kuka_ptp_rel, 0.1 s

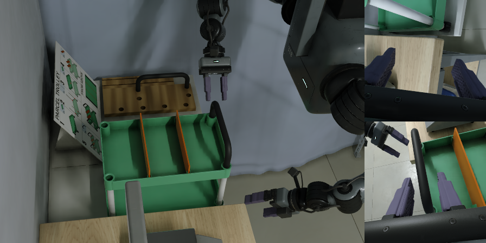R joints 28 66 -40 144 -56 -1 -116, 289 -87 404, 4 76 -65, 100 -5 1, 40. L joints -64 -1 11 130 -33 -16 99, 191 190 186, 66 -36 -66, -69 8 -72, 94. Torso joints 588. Base. Camera 647 996 1519, -16 -66 -74, -98 17 6

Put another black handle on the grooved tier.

R: PTP_REL {A1 -7.09, A2 -4.59, A3 9.75, A4 -0.12, A5 -6.31, A6 -0.45, A7 -0.69}
L: PTP_REL {A1 0.07, A2 0.03, A3 0.03, A4 -0.12, A5 0.00, A6 0.05, A7 -0.01}
